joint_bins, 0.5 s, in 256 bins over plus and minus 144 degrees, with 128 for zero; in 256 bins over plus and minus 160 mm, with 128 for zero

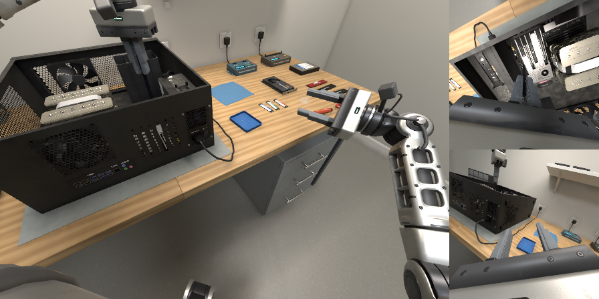R joints 35 16 -8 81 -82 68 -94, 568 -84 166, 32 95 0, 82 -28 51, 50. L joints 109 50 -90 75 -83 106 -144, 507 335 235, 3 1 -100, -17 99 0, 8. Torso joints 345. Camera 118 21 409, 68 18 -72, 25 -97 0

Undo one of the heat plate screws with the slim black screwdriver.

128 128 128 128 128 128 128 117 122 129 127 129 127 124 116 0 128
